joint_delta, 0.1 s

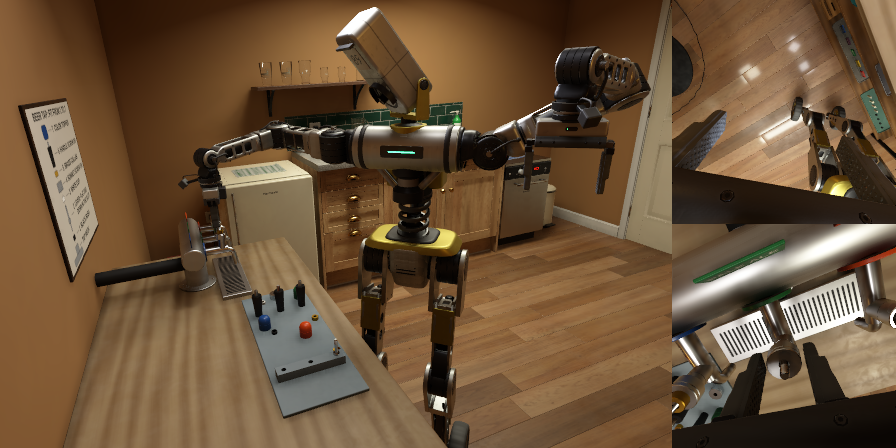R joints 85 118 -92 102 -89 84 -144, 195 -595 205, 0 0 -100, -80 -61 0, 38. L joints 1 118 19 108 123 -98 26, 330 374 423, 0 0 -100, 0 -100 0, 110. Torso joints 481. Base. Camera 1198 307 641, -85 -40 -34, -41 91 -5

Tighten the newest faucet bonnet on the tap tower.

R500500500500500500504466 B500500500
